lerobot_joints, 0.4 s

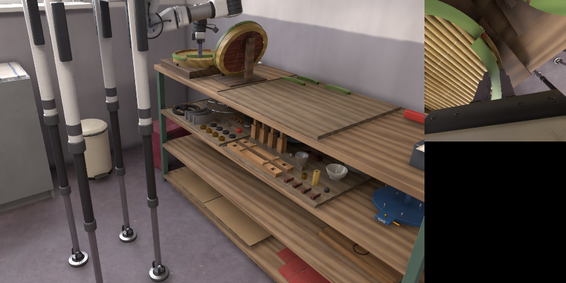R joints 22 100 -98 105 -82 80 114, 671 246 931, 0 1 -100, -54 -84 0, 19. Torso joints 672. Base. Camera -475 -1333 1365, 55 71 -44, 79 -61 2
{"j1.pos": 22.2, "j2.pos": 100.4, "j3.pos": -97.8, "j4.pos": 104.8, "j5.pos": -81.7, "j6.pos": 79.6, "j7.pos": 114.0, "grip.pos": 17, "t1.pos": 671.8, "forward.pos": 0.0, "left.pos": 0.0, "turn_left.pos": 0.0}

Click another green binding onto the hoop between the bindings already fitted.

{"j1.pos": 23.8, "j2.pos": 99.9, "j3.pos": -98.7, "j4.pos": 107.0, "j5.pos": -82.7, "j6.pos": 78.6, "j7.pos": 114.5, "grip.pos": 9, "t1.pos": 671.8, "forward.pos": 0.0, "left.pos": 0.0, "turn_left.pos": 0.0}
